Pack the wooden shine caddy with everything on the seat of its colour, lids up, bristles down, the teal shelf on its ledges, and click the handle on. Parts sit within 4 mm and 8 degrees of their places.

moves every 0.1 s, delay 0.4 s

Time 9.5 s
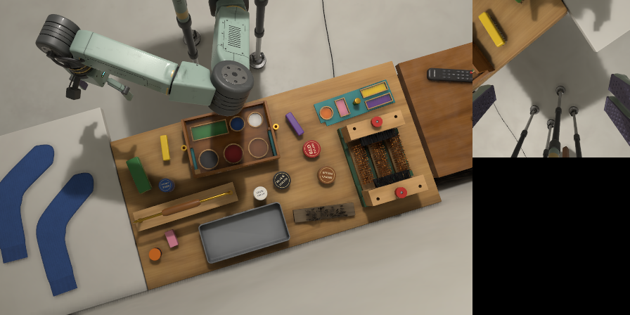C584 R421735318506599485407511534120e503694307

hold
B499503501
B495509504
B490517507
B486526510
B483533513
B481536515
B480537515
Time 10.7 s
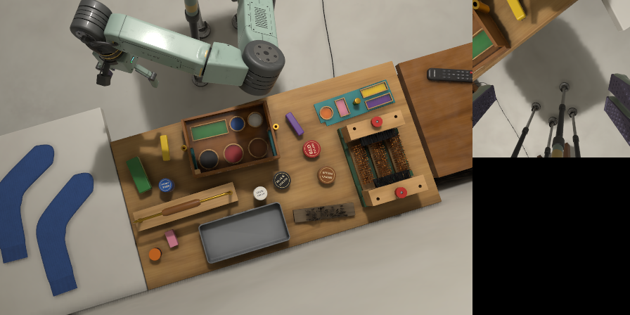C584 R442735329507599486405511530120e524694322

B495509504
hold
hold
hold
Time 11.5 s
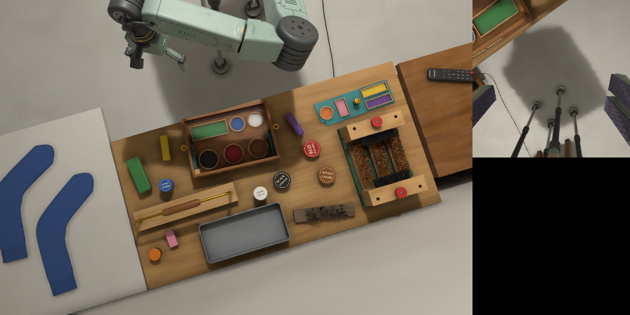C584 R456735337508599486404511526120e538694333

R520502484496505500460
R533504473493508499462
R542505464489511499500
R547505460488513500500
R548505460488514502500e559525512
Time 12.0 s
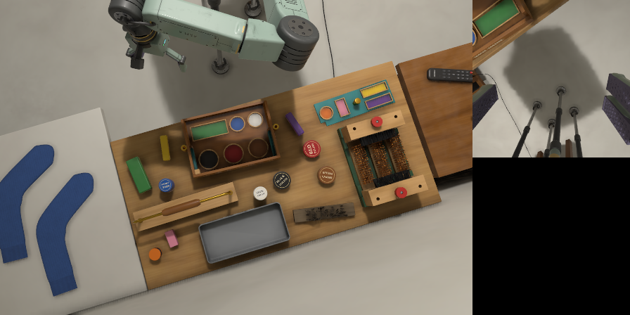C584 R458735335507598484405512528110e543695334

R550505458488514503500
R549505459488514504500e562521529
R549506458489514506500e564523537
R548505459490514508500e558538536
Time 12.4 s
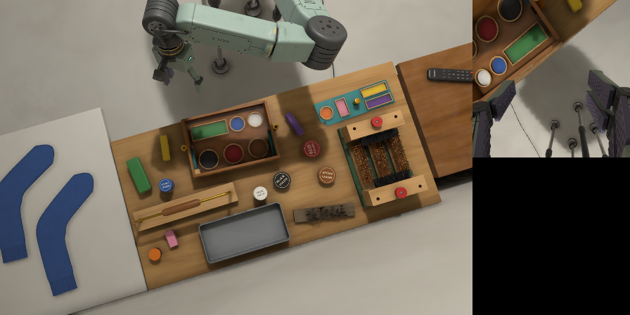C584 R473737322505596471410516539079e558699336

R548505459491514509500e550552534
R548505459491515510500
R549505459492515511500
R548505460494515512500
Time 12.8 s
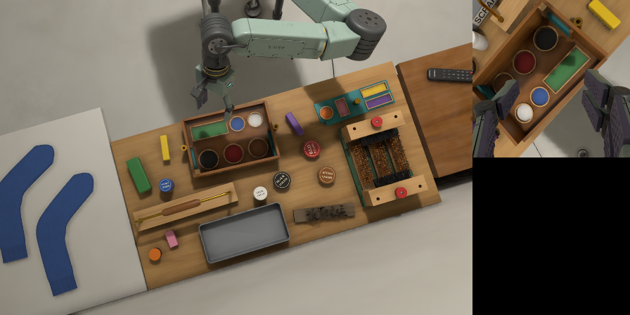C584 R494739305491589456418519554076e585710347

R548505459495515513500
R547505460496516513500
R546505462498516513500
R543505465499515513500
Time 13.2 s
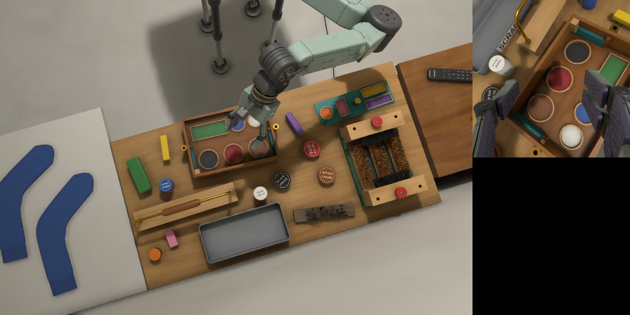C584 R518741285465579450431514571076e605738364

R533504472499511510500
R522503481499508507500
R510501491
hold
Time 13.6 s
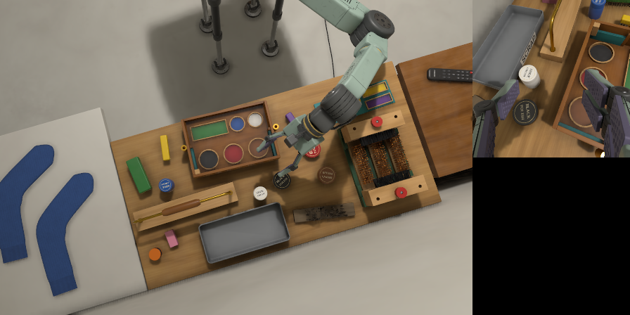C584 R535743271442569457445505583076e605749365

hold
hold
hold
hold
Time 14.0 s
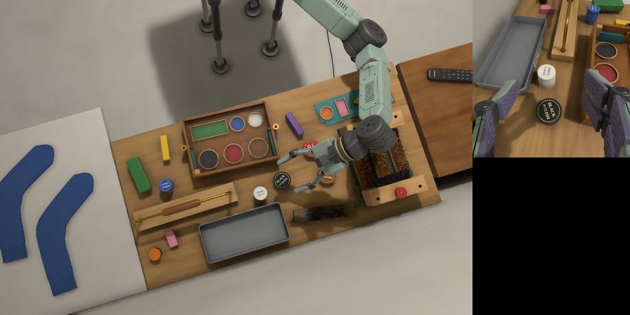C584 R546745262429561465456500590076e601752361

R501512500500500500494
R502525500
R503541499
R502548499e496530508
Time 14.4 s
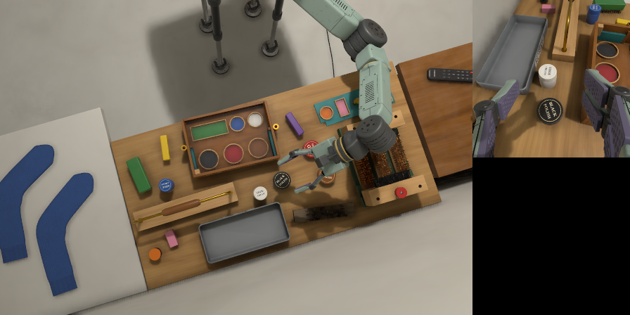C584 R546745262430562464455500589076e601752361

R499548498e494529506
R496540498e493524504
R495530498e495515502
R496518498501500500477e497508501
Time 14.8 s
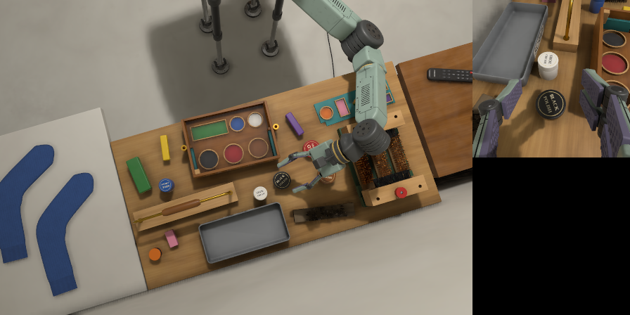C584 R547760262430561464455500589070e601761364

R498510499
hold
hold
R500500500
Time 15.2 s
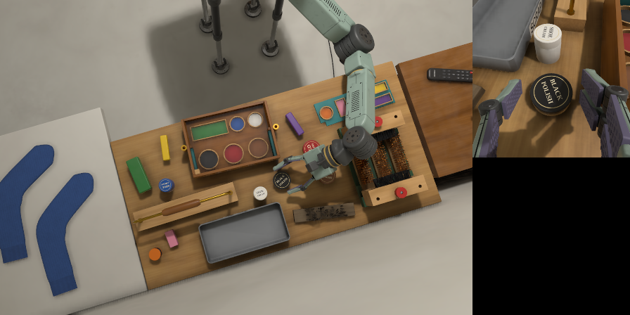C584 R545773261429561465455500589069e599769366

hold
hold
R500500500500500500493e504494502
R500500500500500500504e511483505
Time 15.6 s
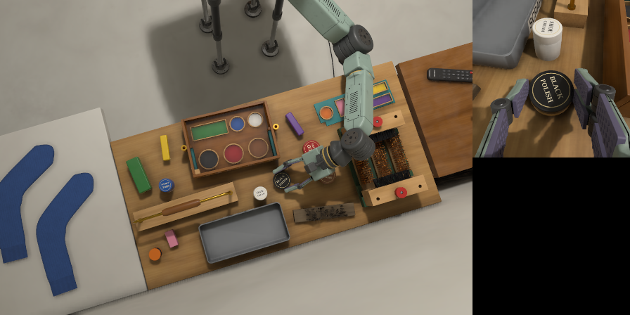C584 R545774261429562465455499589053e598769366

Re516472507
Re515470507
Re514468507
Re512468506
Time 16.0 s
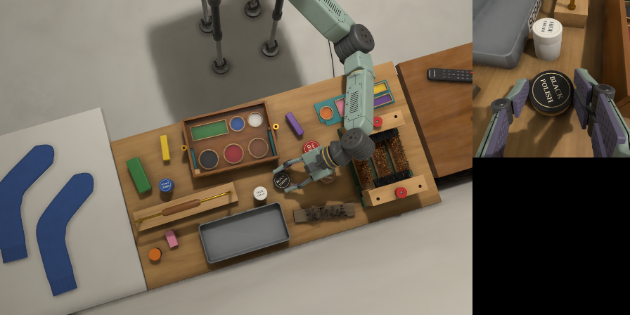C584 R545774261429562465455499590053e600766366

Re509471504
hold
hold
hold
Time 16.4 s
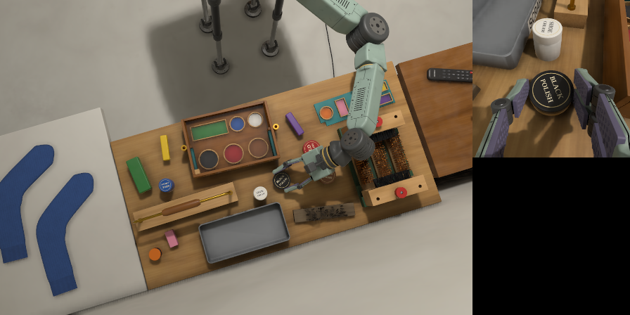C584 R545774261429562465455500589053e606753369

R500488500
R499474500
R494458502500499499500
R485451505500496500500
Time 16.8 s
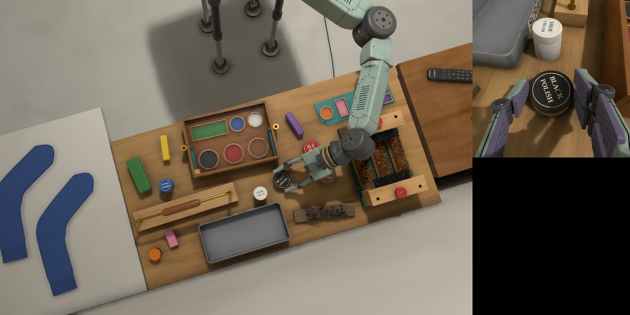C584 R545774261429562465455499589053e607749369

R466466510500491500500
R449486515499486500500
R441499518499483500500e504463510
R439500519500483501500e498449504
